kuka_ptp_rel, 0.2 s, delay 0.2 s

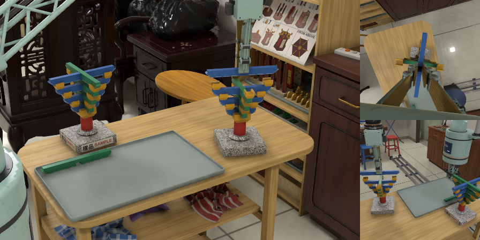R joints -22 61 60 0 60 43, 975 375 299, 0 0 -100, -37 -93 0, 15. Torso joints 228. Base. Camera -79 -1015 923, 46 78 -43, 86 -51 -1

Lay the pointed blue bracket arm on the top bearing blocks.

PTP_REL {A1 0.05, A2 0.47, A3 -0.12, A4 -0.01, A5 -0.33, A6 -0.04}
GRIP(0.0)
